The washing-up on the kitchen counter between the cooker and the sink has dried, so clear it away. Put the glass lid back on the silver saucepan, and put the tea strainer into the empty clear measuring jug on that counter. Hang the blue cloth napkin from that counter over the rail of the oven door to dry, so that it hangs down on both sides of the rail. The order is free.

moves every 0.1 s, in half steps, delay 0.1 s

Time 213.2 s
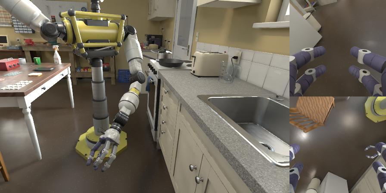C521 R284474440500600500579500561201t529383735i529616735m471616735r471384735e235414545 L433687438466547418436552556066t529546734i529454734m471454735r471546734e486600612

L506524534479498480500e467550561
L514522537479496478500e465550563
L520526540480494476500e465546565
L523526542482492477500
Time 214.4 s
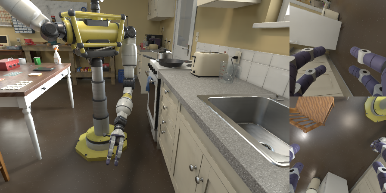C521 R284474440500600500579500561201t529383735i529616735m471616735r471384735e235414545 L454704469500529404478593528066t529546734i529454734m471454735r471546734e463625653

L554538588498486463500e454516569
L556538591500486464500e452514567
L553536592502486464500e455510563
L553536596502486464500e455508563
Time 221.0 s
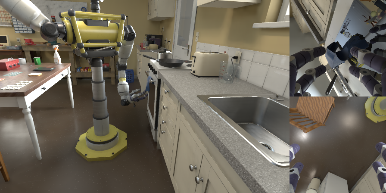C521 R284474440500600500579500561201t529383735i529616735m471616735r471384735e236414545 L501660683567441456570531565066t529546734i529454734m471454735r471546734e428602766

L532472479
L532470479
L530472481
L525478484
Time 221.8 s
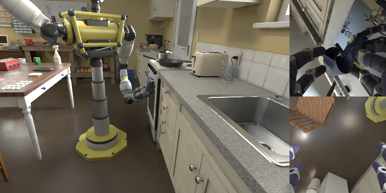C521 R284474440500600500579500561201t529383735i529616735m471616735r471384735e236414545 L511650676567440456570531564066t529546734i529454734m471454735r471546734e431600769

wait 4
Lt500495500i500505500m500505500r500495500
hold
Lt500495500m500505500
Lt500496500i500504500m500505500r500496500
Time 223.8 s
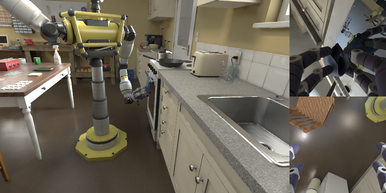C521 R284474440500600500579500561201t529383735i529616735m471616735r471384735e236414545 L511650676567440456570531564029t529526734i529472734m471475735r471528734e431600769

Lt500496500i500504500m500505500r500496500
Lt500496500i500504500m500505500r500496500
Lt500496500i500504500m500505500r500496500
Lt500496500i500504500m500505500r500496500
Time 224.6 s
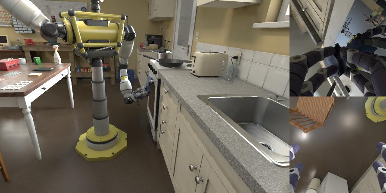C521 R284474440500600500579500561201t529383735i529616735m471616735r471384735e236414545 L511650676567440456570531564009t529516735i529481735m471487735r471519735e431600769

Lt500494500i500506500m500506500r500494500
Lt500495500i500506500m500506500r500494500
Lt500495500i500506500r500492499
Li500507499m500504498r500496498
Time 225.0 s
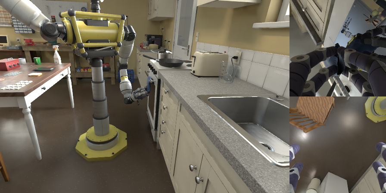C521 R284474440500600500579500561201t529383735i529616735m471616735r471384735e236414545 L511650676567440456570531564000t529510735i529487736m471490736r471516736e431600769

Li500508499
Lt500490495i500514494m500515493r500484493
Lt500483492i500523489m500525489r500474489
Lt500478488i500531483m500533483r500466484
Lt500479489i500530484
hold
Lm500532484
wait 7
L488494498495502505500
L474488496490506510500
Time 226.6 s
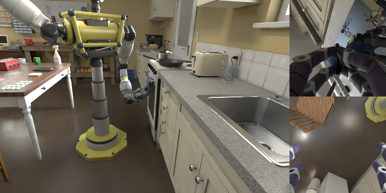C521 R284474440500600500579500561201t529383735i529616735m471616735r471384735e236414545 L511650676567440456570531564000t529507735i529489736m471490736r471515736e431600769

L457480493485510518500e483478519
L447474491480512521500e480474523
L443466490476514520500
L443458490476514520500
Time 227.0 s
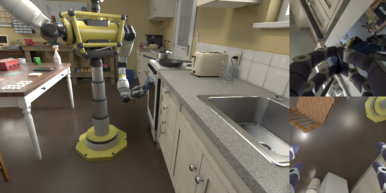C521 R284474440500600500579500561201t529383735i529616735m471616735r471384735e236414545 L502646674572444459569548554000t529507735i529489736m471490736r471515736e427596773

L451452492477514516500
L457448493477514516500
L463444494475514516500e501470531
L468440495475516516500
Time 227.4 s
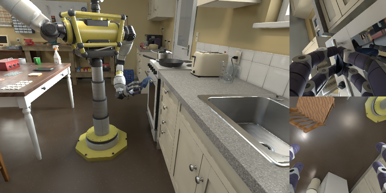C521 R284474440500600500579500561201t529383735i529616735m471616735r471384735e235414545 L492635673576448461564567538000t529507735i529489736m471490736r471515736e422588779

L478436496475518514500
L486434500475518514500
L492432501473518516500
L496438501473518516500
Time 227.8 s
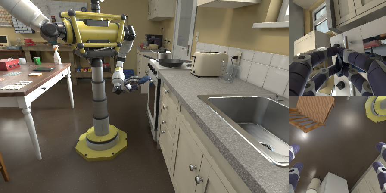C521 R284474440500600500579500561201t529383735i529616735m471616735r471384735e236414545 L487622672579452462557580517000t529507735i529489736m471490736r471515736e423580787

L504446503471518515500e545474532
L511452506471518515500e552478529
L513454506471518515500e552480527
L513456506471516515500e549480524
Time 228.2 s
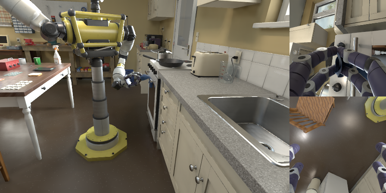C521 R284474440500600500579500561201t529383735i529616735m471616735r471384735e236414545 L489611673581456461545589493000t529507735i529489736m471490736r471515736e431573794

L513458504471516515500
L515458505471516515500
L517466507473514516500
L519472507475512514500e569494514
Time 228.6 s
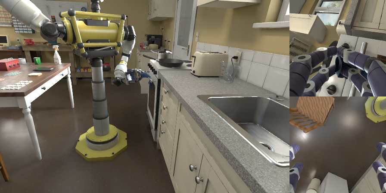C521 R284474440500600500579500561201t529383735i529616735m471616735r471384735e236414545 L492602674582459460531590470000t529507735i529489736m471490736r471515736e441567800

L521478508476512512500e590502507
L525480506476512512500e582500506
L525480506476512512500e560492506
L523480508478510512500e548488506
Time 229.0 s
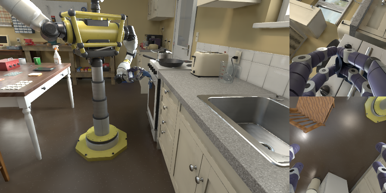C521 R284474440500600500579500561201t529383735i529616735m471616735r471384735e236414545 L497597675583461460517586452000t529507735i529489736m471490736r471515736e457565803

L523480508477510514500
L523482508477510514500
L517486505482508511500
L511490504487506506500
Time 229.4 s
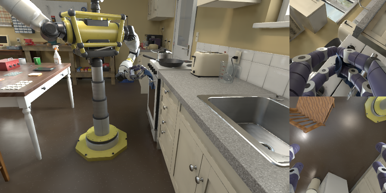C521 R284474440500600500579500561201t529383735i529616735m471616735r471384735e236414545 L501593677584464459503578438000t529507735i529489736m471490736r471515736e467561804

L506496501493502503500
L502498500
hold
hold
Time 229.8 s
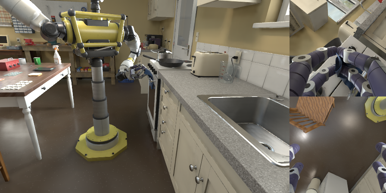C521 R284474440500600500579500561201t529383735i529616735m471616735r471384735e236414545 L502592677584464459500576435000t529507735i529489736m471490736r471515736e470560805

hold
L506518501501500506500
L510536502502500511500
L506542499509498506500
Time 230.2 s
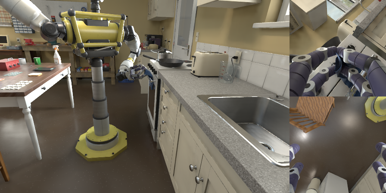C521 R284474440500600500579500561201t529383735i529616735m471616735r471384735e236414545 L503595677585467459498576435000t529507735i529489736m471490736r471515736e470560804

L501538496516494499500
L493532495524490492500
L487524494526488488500
L485520493529488487500
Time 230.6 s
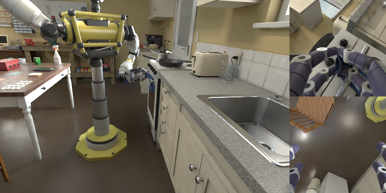C521 R284474440500600500579500561201t529383735i529616735m471616735r471384735e235414545 L503602677586469459504584445000t529507735i529489736m471490736r471515736e466563803

L487520494527488484500e463518492
L487522494525490484500e467520488
L487524494523490482500e470522487
L490530496518494477500
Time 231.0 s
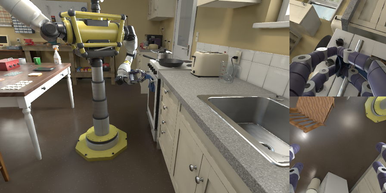C521 R284474440500600500579500561201t529383735i529616735m471616735r471384735e235414545 L500607675585466461519591463000t529507735i529489736m471490736r471515736e457568801

L492536497513500472500
L494538499509504469500
L494536499509502469500
L496536499511500469500
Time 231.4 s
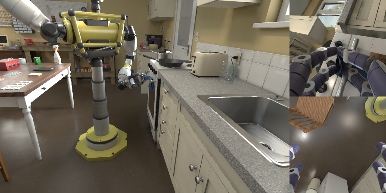C521 R284474440500600500579500561201t529383735i529616735m471616735r471384735e235414545 L498613675577452458539587471000t529507735i529489736m471490736r471515736e454575797

L498534498513498472500
L506530499516492476500
L512526502521486483500
L514520502525482486500
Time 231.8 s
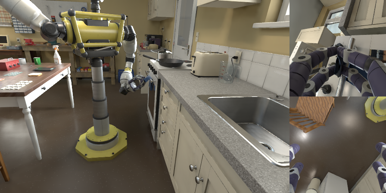C521 R284474440500600500579500561201t529383735i529616735m471616735r471384735e236414545 L497620674567442455557580482000t529507735i529489736m471490736r471515736e454582792

L514520502524480488500e482502497
L514522502524480488500
L514522500524482488500
L512522502525482486500
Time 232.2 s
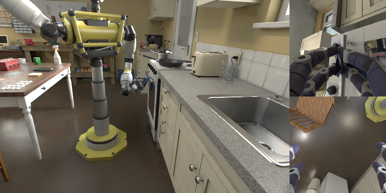C521 R284474440500600500579500561201t529383735i529616735m471616735r471384735e235414545 L500625675567442454567574505000t529507735i529489736m471490736r471515736e450583790

L514520502525482486500
L514520502523482486500
L514522502523482486500
L514522500523482486500
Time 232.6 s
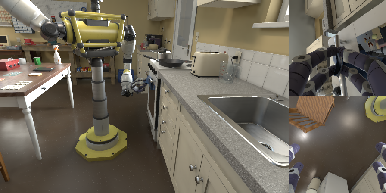C521 R284474440500600500579500561201t529383735i529616735m471616735r471384735e235414545 L503629675567443452573563526000t529507735i529489736m471490736r471515736e446584789

L512520500522482488500
L510514502518486491500
L506510501513490494500
L504506501
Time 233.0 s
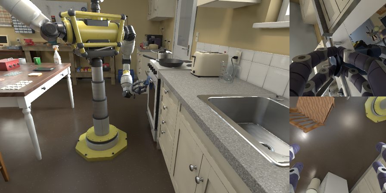C521 R284474440500600500579500561201t529383735i529616735m471616735r471384735e235414545 L506633675566443452575551543000t529507735i529489736m471490736r471515736e441586786

hold
hold
hold
hold
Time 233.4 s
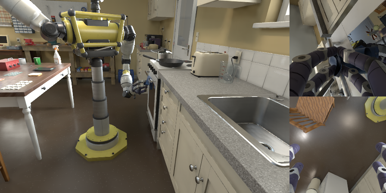C521 R284474440500600500579500561201t529383735i529616735m471616735r471384735e236414545 L506633675567444452574550544000t529507735i529489736m471490736r471515736e440586786

hold
hold
hold
hold
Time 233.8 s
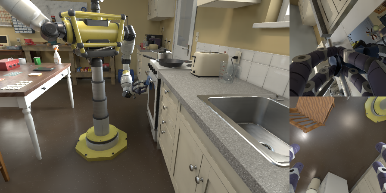C521 R284474440500600500579500561201t529383735i529616735m471616735r471384735e236414545 L506633675567444452574550544000t529507735i529489736m471490736r471515736e440586786

hold
hold
Lt500481490i500529485m500531484r500468485
Lt500494495i500514491m500515491r500483491
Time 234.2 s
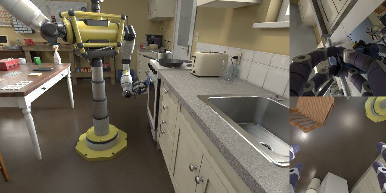C521 R284474440500600500579500561201t529383735i529616735m471616735r471384735e236414545 L506633675567444452574550544000t529507735i529489736m471490736r471515736e440586786

Lt500514498i500489497m500488497r500508497
Lt500523500i500473500m500472499r500524499
Lt500520500i500472501m500469500r500528500
Lt500519501m500479501r500520501
Li500493500m500493500r500507500
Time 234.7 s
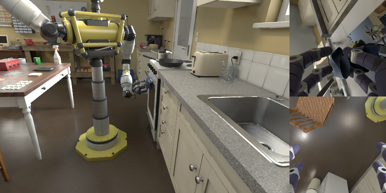C521 R284474440500600500579500561201t529383735i529616735m471616735r471384735e236414545 L506633675567444452574550544035t529528734i529467734m471467734r471533734e440586786

hold
Lr500499500
Lt500501500
hold
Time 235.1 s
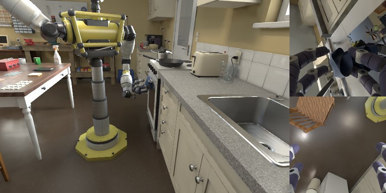C521 R284474440500600500579500561201t529383735i529616735m471616735r471384735e236414545 L506633675567444452574550544053t529539734i529461734m471460734r471540734e440586786

hold
hold
hold
hold
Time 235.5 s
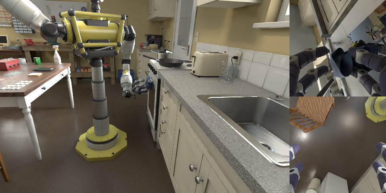C521 R284474440500600500579500561201t529383735i529616735m471616735r471384735e236414545 L506633675567444452574550544054t529540734i529461734m471460734r471540734e440586786

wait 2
L496510510e504502501
L493520519e502504498
L492526525e501504496
L492524525500498500500e497504493
L492524523
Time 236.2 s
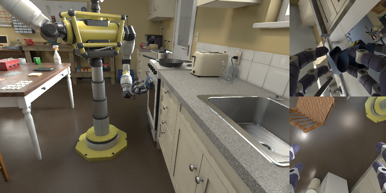C521 R284474440500600500579500561201t529383735i529616735m471616735r471384735e236414545 L505637679567444451574550544054t529540734i529461734m471460734r471540734e441587786

L492524523
L490524523
L490524523
L486524522502500502500
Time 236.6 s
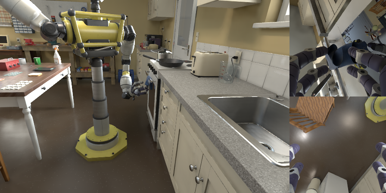C521 R284474440500600500579500561201t529383735i529616735m471616735r471384735e235414545 L503642684567444452574550545054t529540734i529461734m471460734r471540734e440588785

L481526525503502505500
L466532533509504510500
L453538541512506514500e490472525
L444544545515508519500e489464529
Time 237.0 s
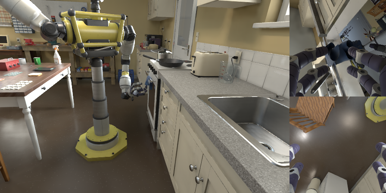C521 R284474440500600500579500561201t529383735i529616735m471616735r471384735e235414545 L499648689568447449573551545054t529540734i529461734m471460734r471540734e438587785

L441546547515508519500e487462528
L442542545515508519500e488464524
L446540542513508518500e490468523
L458532533512506514500e493476517
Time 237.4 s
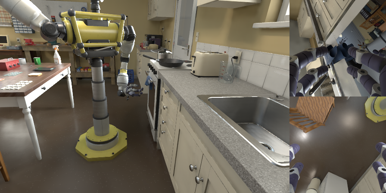C521 R284474440500600500579500561201t529383735i529616735m471616735r471384735e236414545 L486658698571463440569556547054t529540734i529461734m471460734r471540734e436579791

L468524523509504510500
L486512510
hold
hold
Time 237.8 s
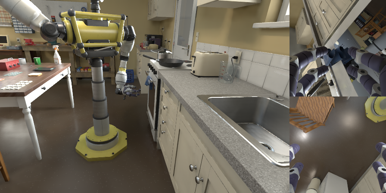C521 R284474440500600500579500561201t529383735i529616735m471616735r471384735e236414545 L479664704571472436566558548054t529540734i529461734m471460734r471540734e434576793

L500498500
hold
hold
hold
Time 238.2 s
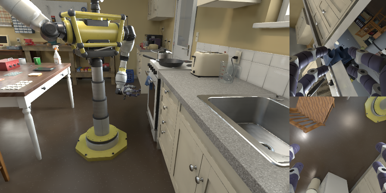C521 R284474440500600500579500561201t529383735i529616735m471616735r471384735e236414545 L480664704571472436566558548054t529540734i529461734m471460734r471540734e434576793

hold
hold
hold
hold
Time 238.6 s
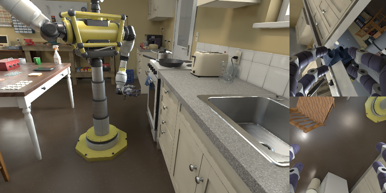C521 R284474440500600500579500561201t529383735i529616735m471616735r471384735e236414545 L480664704571472436566558548054t529540734i529461734m471460734r471540734e434576793

done
